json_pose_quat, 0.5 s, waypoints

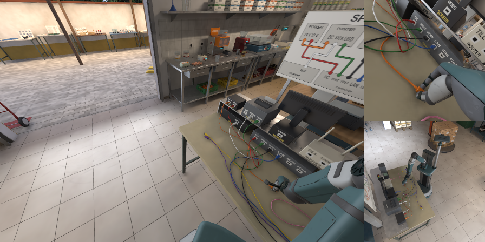R 514 -91 15, 0 0 -100, 97 -23 0, 1, tips 15 35 124, 16 57 125, 6 44 73. Base. Head 32 42. Camera 11 218 766, 63 40 -67, 54 -84 0
{"arm": {"position": [0.514, -0.091, 0.015], "rotation": [0.001, 0.783, 0.621, 0.000], "gripper": 0.001, "thumb": [0.015, 0.035, 0.124], "index": [0.016, 0.057, 0.125], "middle": [0.006, 0.044, 0.073]}, "base": [0.000, 0.000, 0.000], "head": [0.565, 0.734]}

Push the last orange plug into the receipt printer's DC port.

{"arm": {"position": [0.518, -0.090, 0.014], "rotation": [0.039, 0.730, 0.681, -0.039], "gripper": 0.000, "thumb": [0.016, 0.047, 0.121], "index": [0.018, 0.046, 0.122], "middle": [0.007, 0.044, 0.068]}}
